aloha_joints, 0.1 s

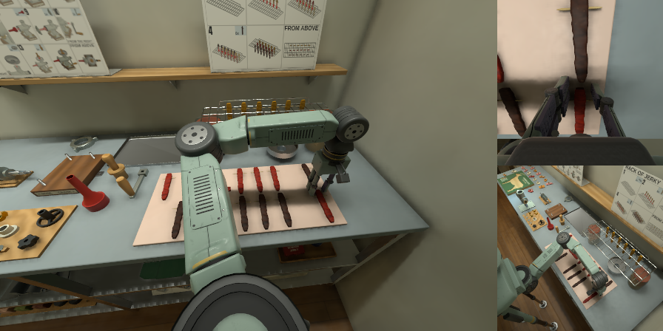R joints -17 101 80 111 77 95 86, 577 -288 29, 1 0 -100, -1 -100 0, 38. Torso joints 562. Base. Head -6 43. Camera 238 -9 477, 73 -8 -68, -11 -99 0
[-0.299, 1.763, 1.401, 1.932, 1.339, 1.662, 1.497, 0.31, 0.562, 0.000, 0.000, 0.000, -0.110, 0.751]

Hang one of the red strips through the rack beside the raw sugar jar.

[-0.299, 1.763, 1.401, 1.931, 1.338, 1.663, 1.497, 0.09, 0.562, 0.000, 0.000, 0.000, -0.109, 0.751]
